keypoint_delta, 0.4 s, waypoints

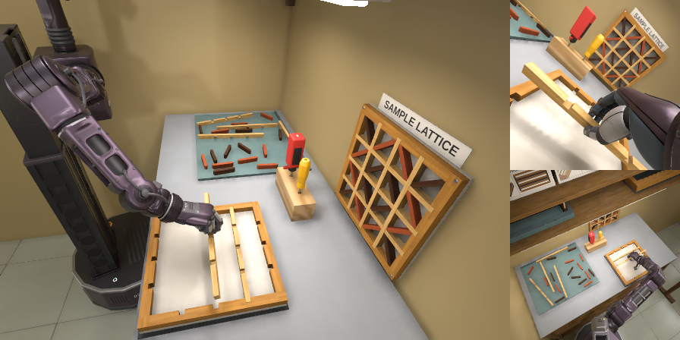R -90 524 427, 24 97 5, 95 -24 20, 7, tips 13 30 104, 21 50 105, 6 50 105, -8 35 47, -18 35 43. Base. Camera 614, 3 61 79, 100 -5 0

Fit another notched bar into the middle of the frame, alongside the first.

R498505499507498502493501499t502512496i499494498m500495498r500500500l501499501 B500500500
